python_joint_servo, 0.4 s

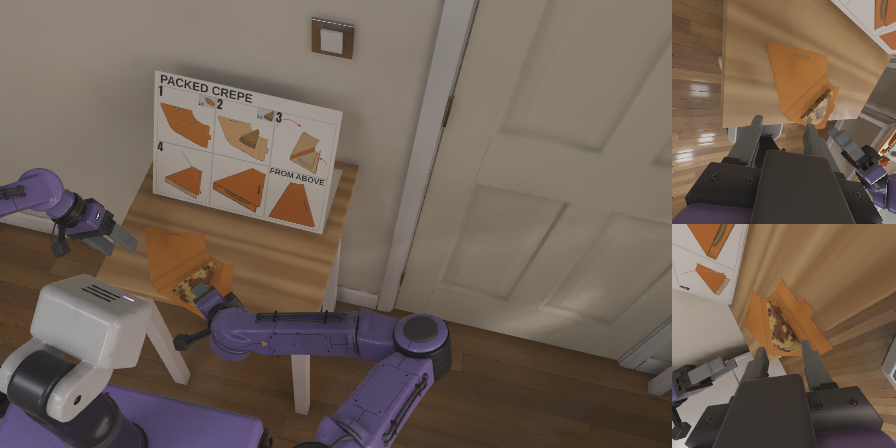R joints 80 31 72 125 5 63 -44, 421 59 60, 53 52 -67, -34 -59 -73, 48. L joints 132 61 27 105 -27 -59 29, 481 268 95, 3 -50 -87, 4 -87 50, 59. Torso joints 726. Base. Camera -71 -280 1272, 52 8 -85, 21 -98 3
right.servo_j([1.395, 0.546, 1.261, 2.183, 0.085, 1.103, -0.763])
right.gripper.move(0.048)
left.servo_j([2.307, 1.066, 0.469, 1.827, -0.471, -1.026, 0.507])
left.gripper.move(0.059)
torso.move(0.726)
base.move(0.000, 0.000, 0.000)

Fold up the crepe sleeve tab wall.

right.servo_j([0.896, 0.661, 1.202, 2.180, -1.217, 1.254, -0.200])
right.gripper.move(0.045)
left.servo_j([2.307, 1.067, 0.469, 1.826, -0.470, -1.028, 0.507])
